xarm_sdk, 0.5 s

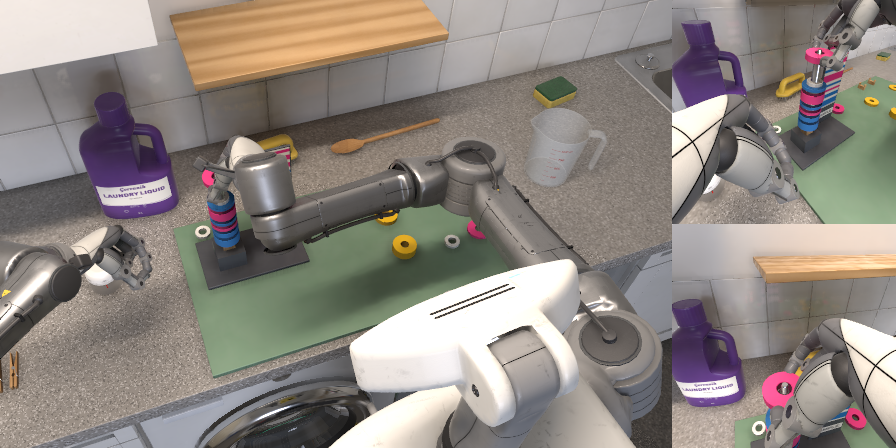R 696 84 252, 39 42 -82, 82 -56 10, 25, tips 15 22 122, 17 77 123, 7 49 67, -12 47 60. L 595 241 184, -23 -53 -82, -92 40 0, 0, tips 18 -43 122, 20 -56 123, 7 -47 73, -10 -44 65. Camera -78 221 1054, 57 -28 -77, -41 -91 3
right.set_servo_cartesian([695.8, 83.6, 251.7, 173.0, -34.7, 59.4])
right.set_gripper_position(204)
right.move_thumb(15.0, 22.1, 121.8)
right.move_index(17.4, 77.3, 123.4)
right.move_middle(6.6, 49.0, 67.5)
right.move_ring(-11.5, 47.1, 59.9)
left.set_servo_cartesian([595.0, 241.4, 184.1, 180.0, -35.2, -113.4])
left.set_gripper_position(0)
left.move_thumb(18.4, -42.8, 121.5)
left.move_index(20.4, -55.7, 123.2)
left.move_middle(7.2, -47.0, 73.4)
left.move_ring(-10.5, -44.3, 65.4)

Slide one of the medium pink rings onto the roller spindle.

right.set_servo_cartesian([695.9, 83.3, 212.7, 173.2, -34.5, 59.4])
right.set_gripper_position(229)
right.move_thumb(14.8, 20.4, 122.5)
right.move_index(17.0, 79.3, 123.6)
right.move_middle(6.6, 48.1, 68.0)
right.move_ring(-11.6, 47.2, 60.0)
left.set_servo_cartesian([595.5, 241.2, 183.8, 180.0, -35.2, -113.4])
left.set_gripper_position(5)
left.move_thumb(18.4, -43.8, 121.6)
left.move_index(20.0, -53.3, 122.2)
left.move_middle(7.1, -47.0, 74.1)
left.move_ring(-10.5, -44.4, 66.0)
